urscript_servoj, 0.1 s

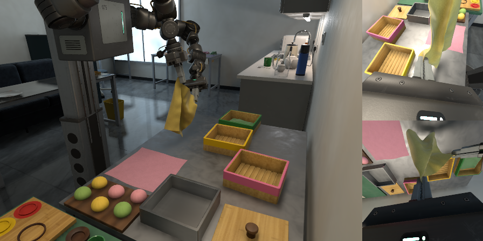R joints 115 -5 -120 117 -61 -4 36, 456 -38 335, 29 -6 -96, 14 99 -2, 2. L joints 77 40 -119 104 -7 4 46, 485 86 214, 12 -79 -60, -97 4 -24, 2. Torso joints 900. Base. Camera 711 -993 548, -25 89 -38, 96 26 -1
servoj([2.0091, -0.0849, -2.1024, 2.0421, -1.0695, -0.0768, 0.6212]) # right
rq_move(251) # right
servoj([1.3432, 0.7007, -2.0742, 1.8235, -0.1216, 0.0752, 0.7970]) # left
rq_move(251) # left
set_torso([0.900])
set_base([0.000, 0.000, 0.0000])

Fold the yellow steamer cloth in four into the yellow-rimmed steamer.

servoj([1.9913, -0.0786, -2.1059, 2.0373, -1.0730, -0.0947, 0.7769]) # right
rq_move(254) # right
servoj([1.4023, 0.6974, -2.0879, 1.8538, -0.1930, 0.0300, 0.8136]) # left
rq_move(254) # left
set_base([0.000, 0.000, 0.0002])
